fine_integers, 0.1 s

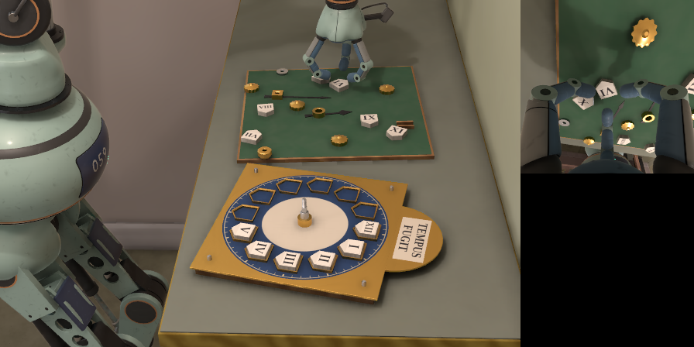R 492 232 34, -1 0 -100, -13 -99 1, 39, tips 0 -27 133, 24 14 133, -24 14 133. Base. Camera 597 -1147 781, -16 80 -57, 99 16 -5
49239,23207,3353,31300,-2022,-172,3884,0,-2685,13268,2404,1385,13251,-2392,1390,13250,0,0,0

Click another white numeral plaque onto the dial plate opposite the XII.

49180,23304,2101,31300,-2018,-168,3848,0,-2678,13267,2451,1398,13259,-2372,1370,13238,-8,16,0
